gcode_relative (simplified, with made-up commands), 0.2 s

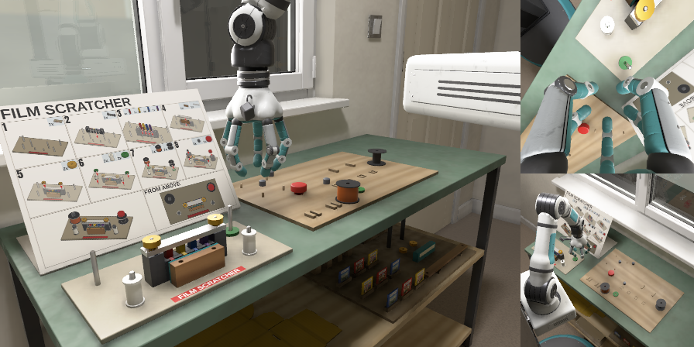R 397 352 895, 0 1 -100, 99 13 0, 56, tips 0 -36 147, 34 -11 146, 21 29 147, -21 29 147, -34 -11 147. Base. Camera -280 626 1103, 88 -37 -29, -39 -92 -2

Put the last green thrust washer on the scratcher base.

G91 G1 X13.3 Y-55.1 Z0.3 A-0.3 B-0.1 C-4.6 S56.0
